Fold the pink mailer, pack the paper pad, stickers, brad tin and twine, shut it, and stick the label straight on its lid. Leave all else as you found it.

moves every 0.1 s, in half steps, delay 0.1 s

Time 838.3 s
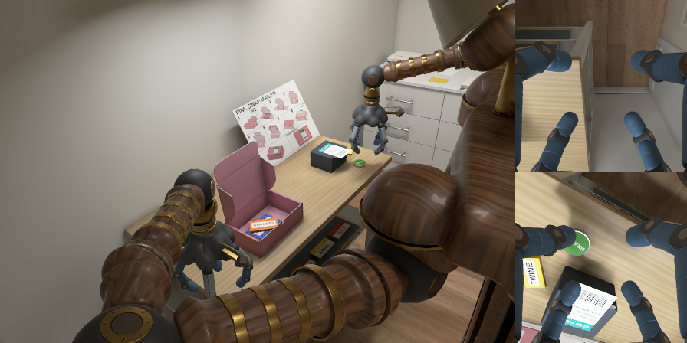C533 R598694580499600499416499446080t500450679i550500679m500550679r450500679e692600539 L461680401500600500506500400093t500556679i556500679m500444679r444500679e463589299

R556502555501492499500
R528500526
R505498503
hold
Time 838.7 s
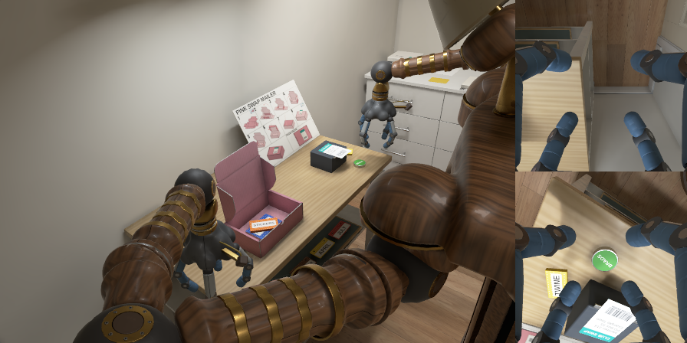C533 R606695588499600499418499443080t500450679i550500679m500550679r450500679e695602538 L461680402500600500506500400093t500556679i556500679m500444679r444500679e463589299

hold
R500498497501500499500
R495500497
R465508499501498504500
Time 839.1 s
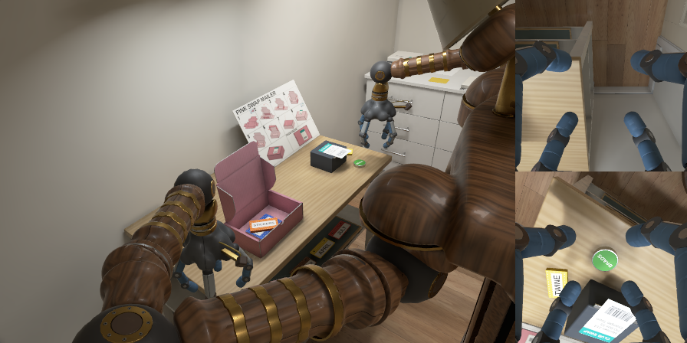C533 R605695588500600500418500443080t500450679i550500679m500550679r450500679e694601538 L461680401500600500506500400093t500556679i556500679m500444679r444500679e463589299

R435522502501498510500
R446550502502500509500e470536526
R473574500e482542519
R495582497e492550512
